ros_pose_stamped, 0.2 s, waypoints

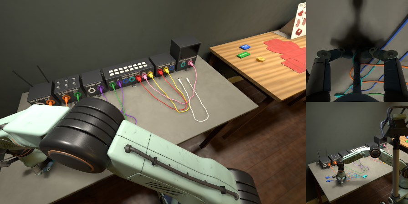R 345 524 7, 0 1 -100, 91 -42 0, 23, tips 0 -19 132, 17 10 133, -17 10 133. Base. Camera 49 180 589, 56 -25 -79, -41 -91 0
pose: {position: {x: 0.3451, y: 0.5242, z: 0.0066}, orientation: {x: -0.844, y: -0.536, z: -0.001, w: 0.003}}
gripper: {position: 0.0227}
thumb: {thumb_x: 0.0000, thumb_y: -0.0192, thumb_z: 0.1324}
index: {index_x: 0.0169, index_y: 0.0097, index_z: 0.1325}
middle: {middle_x: -0.0168, middle_y: 0.0097, middle_z: 0.1329}
base: {forward: 0.0000, left: 0.0000, turn_left: 0.000}

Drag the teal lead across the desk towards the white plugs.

pose: {position: {x: 0.3451, y: 0.5242, z: 0.0006}, orientation: {x: -0.845, y: -0.535, z: -0.002, w: 0.003}}
thumb: {thumb_x: 0.0000, thumb_y: -0.0192, thumb_z: 0.1332}
index: {index_x: 0.0170, index_y: 0.0101, index_z: 0.1327}
middle: {middle_x: -0.0174, middle_y: 0.0101, middle_z: 0.1330}
base: {forward: 0.0000, left: -0.0001, turn_left: 0.000}
